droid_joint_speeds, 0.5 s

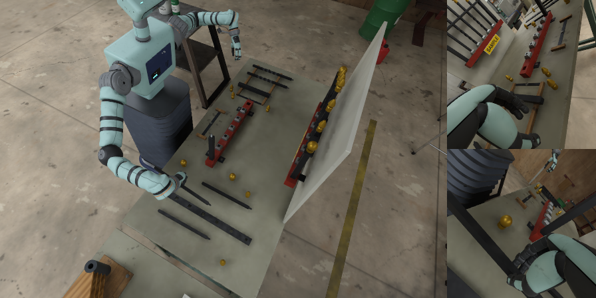R joints 32 57 -4 76 137 -124 -37, 459 -406 63, 0 0 -100, 4 100 0, 7, tips 14 29 104, 20 49 105, 6 48 105. L joints -25 64 43 127 121 -91 4, 302 420 142, 0 0 -100, -82 58 0, 32, tips 13 -17 104, 20 -61 106, 6 -62 105. Torso joints 264. Base. Camera 798 -710 1015, -23 49 -84, 88 47 4

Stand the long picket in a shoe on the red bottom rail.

[0.02, 0.08, 0.07, 0.56, -0.05, 0.24, 0.26, 1.00, 0.000, 0.000, 0.000, 0.000, 0.000, 0.000, 0.000, 0.000, 0.000, 0.00, 0.00, 0.00, 0.00, 0.00, 0.00, 0.00, 0.61, 0.000, 0.000, 0.000, 0.000, 0.000, 0.000, 0.000, 0.000, 0.000, 0.000, 0.000, 0.000, 0.000]
